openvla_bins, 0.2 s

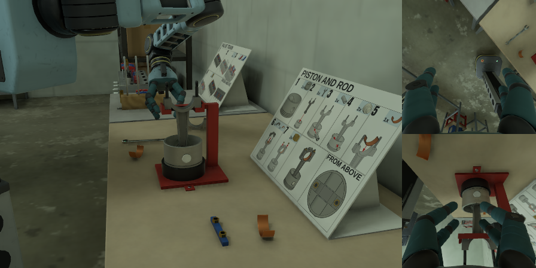R -95 -64 994, 16 92 -36, 97 -8 21, 38, tips 19 -27 131, 19 27 131, -19 27 131, -19 -27 131. L -518 -401 1148, 0 95 32, 85 17 -50, 112, tips 19 66 131, 19 -66 131, -19 -66 131, -19 66 131. Base. Camera 416, 0 -95 -33

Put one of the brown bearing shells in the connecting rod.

136 94 112 134 125 129 86 128 128 128 128 128 128 128 128 128 128 128 128 128 128 128 128 128 128 255 128 128 128 128 128 128 128 128 128 128 128 128 128 128 128
